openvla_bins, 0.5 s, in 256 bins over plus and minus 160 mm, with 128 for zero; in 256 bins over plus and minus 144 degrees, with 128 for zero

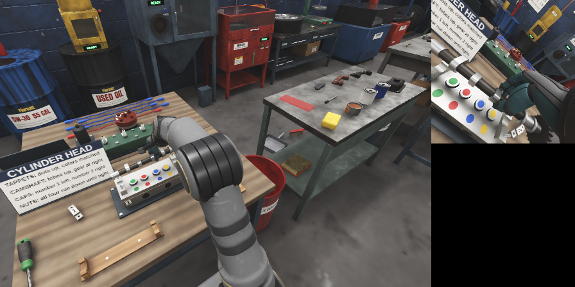R -223 48 774, -7 79 61, -55 -54 64, 14, tips 12 26 104, 20 55 106, 5 51 105. Base. Camera 696, 0 -76 -65

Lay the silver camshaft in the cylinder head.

127 133 132 128 128 128 0 128 128 128 128 128 128 128 128 128 128 128 128
